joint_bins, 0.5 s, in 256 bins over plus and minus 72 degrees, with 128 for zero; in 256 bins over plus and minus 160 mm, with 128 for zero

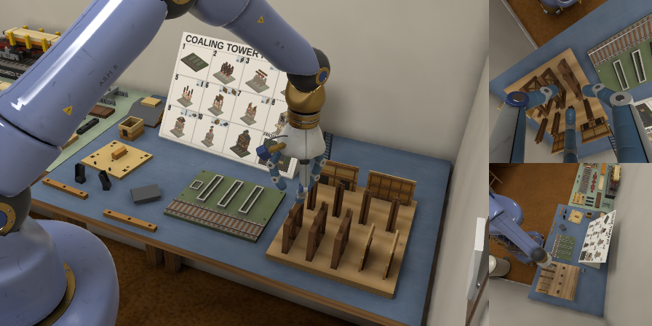R joints 26 46 -1 86 1 49 -58, 538 -237 137, 0 0 -100, 86 51 0, 43, tips 0 -30 147, 25 15 146, -25 15 146. Torso joints 572. Base. Camera -232 -472 733, 76 34 -56, 42 -91 1

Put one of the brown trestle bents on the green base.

128 133 128 127 128 124 128 78 128 128 128 128 128 128 128 128 128 128 128 128 128
